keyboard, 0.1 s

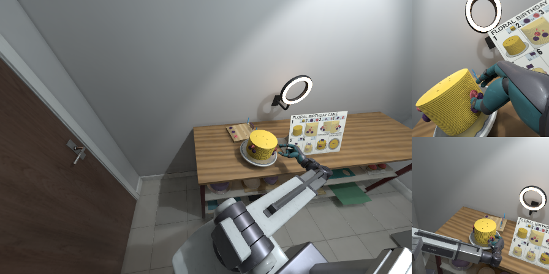R 474 672 558, -84 31 44, 41 -17 90, 36, tips 15 22 122, 24 73 123, 6 73 123, -8 31 78, -18 32 70. Base. Camera 1655, 0 71 71, 100 0 0

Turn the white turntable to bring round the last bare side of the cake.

> a5 r22 k2 q1 l4
